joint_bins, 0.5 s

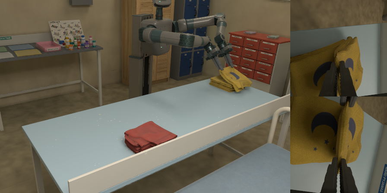R joints 94 18 -100 112 50 -92 21, 668 -37 148, 65 -11 -76, 73 -21 65, 7. L joints 107 35 -118 113 -127 46 -11, 707 100 146, 59 -28 -75, 73 -22 65, 7. Torso joints 662. Base. Camera 1304 -2111 779, -50 77 -39, 83 55 3

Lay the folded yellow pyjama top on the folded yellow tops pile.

120 121 119 141 111 114 147 11 112 138 131 148 89 140 149 12 128 128 128 128
